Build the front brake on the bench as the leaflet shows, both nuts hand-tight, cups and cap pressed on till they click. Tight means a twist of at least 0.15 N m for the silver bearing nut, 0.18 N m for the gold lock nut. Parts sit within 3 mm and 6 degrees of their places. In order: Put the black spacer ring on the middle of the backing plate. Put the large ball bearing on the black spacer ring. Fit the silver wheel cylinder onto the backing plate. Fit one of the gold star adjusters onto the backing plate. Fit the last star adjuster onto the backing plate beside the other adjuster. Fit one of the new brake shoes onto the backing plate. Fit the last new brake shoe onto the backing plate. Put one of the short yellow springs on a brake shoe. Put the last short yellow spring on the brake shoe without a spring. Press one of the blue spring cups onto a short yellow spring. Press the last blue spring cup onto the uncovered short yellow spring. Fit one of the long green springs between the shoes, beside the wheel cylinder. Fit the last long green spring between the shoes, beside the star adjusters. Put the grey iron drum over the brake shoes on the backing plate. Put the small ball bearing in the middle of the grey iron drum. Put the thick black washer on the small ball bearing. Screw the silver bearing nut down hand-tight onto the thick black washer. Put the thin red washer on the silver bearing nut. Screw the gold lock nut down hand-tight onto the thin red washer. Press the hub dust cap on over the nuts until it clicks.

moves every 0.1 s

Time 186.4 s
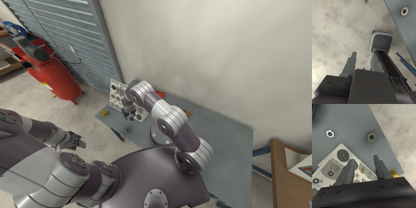C554 R445693349487599503417491446051e487579318 L393653284500600500598500518040e425537260

R484545479503495491500
R484545479501495493500
R484544478498495495500
R486541480497495496500
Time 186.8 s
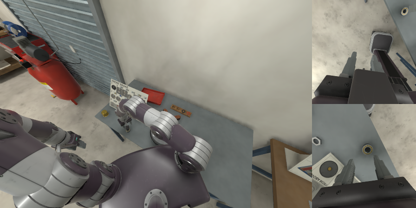C554 R438712340498600501420499439051e477598314 L393653284500600500598500518040e425537260

R488532484498496497500
R494519490
R498506496500499500500
hold
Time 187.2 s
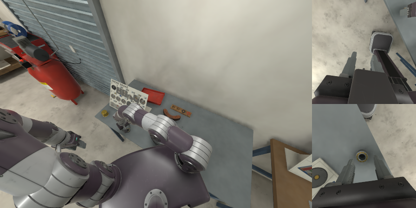C554 R436719337501600500422501437051e474608311 L393653284500600500598500518040e425537260

hold
hold
R501499500
R502507501500500501500
R504522503
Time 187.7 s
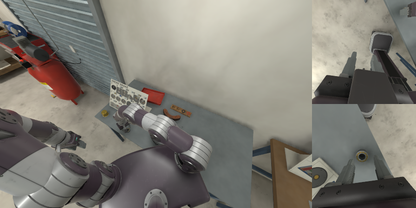C554 R435719337500600500422500437051e474609312 L393653284500600500598500518040e425537260

R505527503
R504517502
R501506500
R501501499
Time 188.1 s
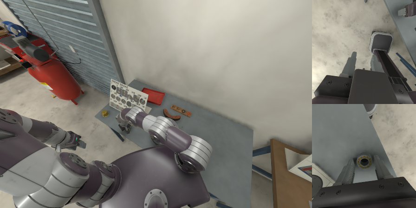C554 R437728338500600500422500437051e475617312 L393653284500600500598500518040e425537260

hold
hold
R501499500500500501473
hold
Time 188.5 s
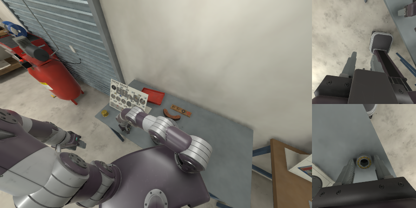C554 R437728338499600500422500437044e475617312 L393653284500600500598500518040e425537260

R501499499500500500500
R501499499
R501496499
R501491499
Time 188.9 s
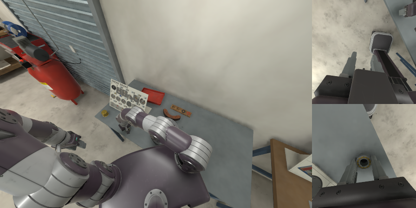C554 R437728338500600500422500437039e475617312 L393653284500600500598500518040e425537260

R501480499
R501468499
R501469499
R501483499
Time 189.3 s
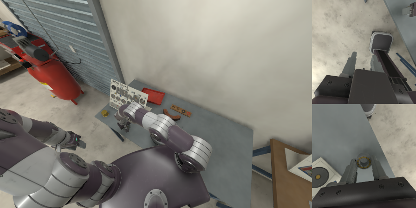C554 R437718338499600500422499437039e474606312 L393653284500600500598500518040e425537260

R502495499
hold
hold
hold
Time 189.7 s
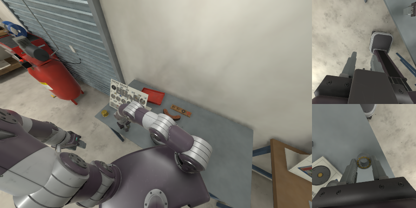C554 R437717338500600500422500437039e474606312 L393653284500600500598500518040e425537260

hold
R501499500
hold
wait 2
R518491498
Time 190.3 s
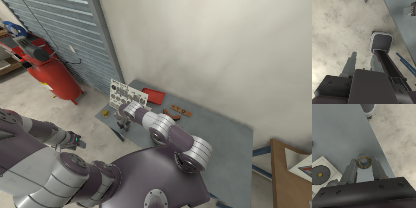C554 R437717339500600500422500437039e474606312 L393653284500600500598500518040e425537260

R535482497
R546476496
R551475496
R553475496
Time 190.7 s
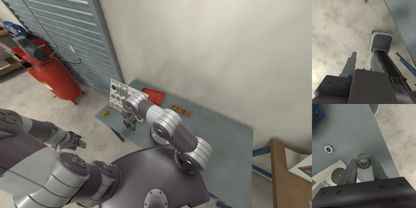C554 R453708337498600501422499437039e481590315 L393653284500600500598500518040e425537260

R553475495
R553474495500500498500
R553474495
R553474495
